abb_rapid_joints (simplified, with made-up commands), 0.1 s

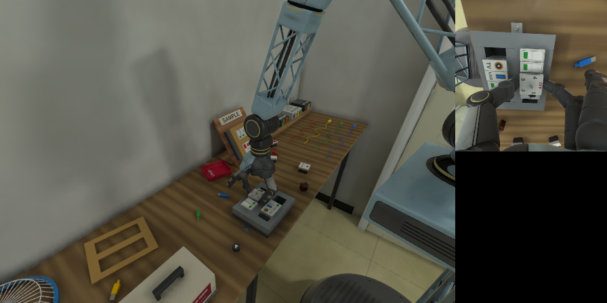R joints -37 38 -11 127 24 17 -5, 504 236 872, 0 0 -100, 98 18 0, 42, tips 0 -34 176, 30 108 170, 0 31 178, -30 108 170. Torso joints 572. Camera 87 687 1431, 67 -52 -53, -62 -79 -2
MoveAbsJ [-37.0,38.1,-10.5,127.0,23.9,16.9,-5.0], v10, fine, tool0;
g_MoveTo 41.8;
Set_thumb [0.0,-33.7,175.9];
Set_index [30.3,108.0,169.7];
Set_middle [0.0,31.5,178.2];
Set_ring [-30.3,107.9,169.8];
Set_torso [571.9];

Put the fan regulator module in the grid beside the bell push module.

g_MoveTo 40.7;
Set_index [30.3,103.9,172.0];
Set_middle [0.0,31.5,178.3];
Set_ring [-30.3,103.8,172.1];
